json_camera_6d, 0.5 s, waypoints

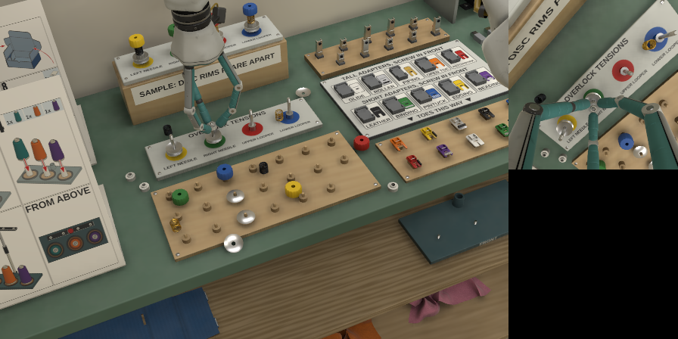R -77 -84 1073, 9 71 70, 59 53 -61, 14, tips 0 -12 199, 12 7 199, -12 7 199. Base. Camera 732, -9 -71 -70
{"arm": {"position": [-0.077, -0.084, 1.073], "rotation": [0.806, -0.462, 0.369, 0.585, 0.531, -0.613], "gripper": 0.014, "thumb": [0.000, -0.012, 0.199], "index": [0.012, 0.007, 0.199], "middle": [-0.012, 0.007, 0.199]}, "base": [0.000, 0.000, 0.000]}

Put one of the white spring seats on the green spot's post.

{"arm": {"position": [-0.075, -0.074, 1.083], "rotation": [0.806, -0.462, 0.370, 0.585, 0.530, -0.613], "gripper": 0.001, "thumb": [0.000, -0.009, 0.199], "index": [0.009, 0.005, 0.199], "middle": [-0.009, 0.005, 0.199]}, "base": [0.000, 0.000, 0.000]}
